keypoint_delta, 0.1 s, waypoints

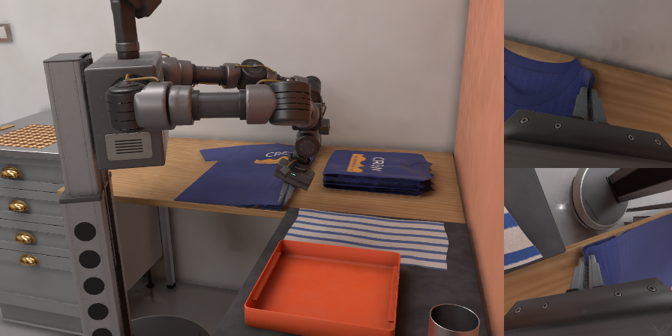R 75 601 1415, -34 93 17, -88 -37 28, 5. L 251 598 1998, 15 88 46, 95 -1 -30, 6. Base. Camera 628, -1 33 94, 100 4 0

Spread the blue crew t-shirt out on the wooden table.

R508504498505502499497499501 L509504496506498499498499502 B500500500
